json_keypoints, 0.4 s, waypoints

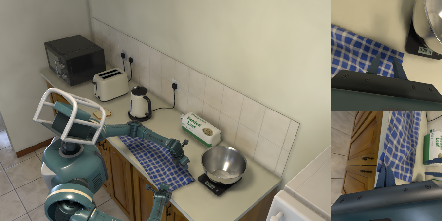R 440 132 23, 16 76 -64, 30 58 76, 2. L 558 257 89, 33 24 -91, 58 -81 0, 34. Camera 351 -957 1321, 6 82 -57, 100 -6 2
{"right": {"points": [421.3, 41.3, 99.8, 436.7, 125.5, 15.1, 443.2, 138.2, 31.7]}, "left": {"points": [518.8, 227.9, 198.5, 573.7, 234.7, 88.7, 542.2, 278.5, 88.9]}}

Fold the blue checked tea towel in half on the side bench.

{"right": {"points": [410.5, 36.7, 97.8, 426.3, 121.4, 13.6, 432.1, 133.0, 28.8]}}
